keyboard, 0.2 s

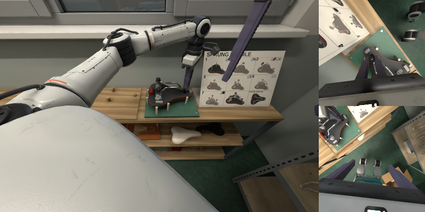R 194 114 152, 0 100 0, 75 0 -67, 128. L 149 342 484, 0 100 0, -51 0 -86, 22. Base. Camera 466, 0 73 69, 100 0 0

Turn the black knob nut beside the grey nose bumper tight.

L> e13 z15
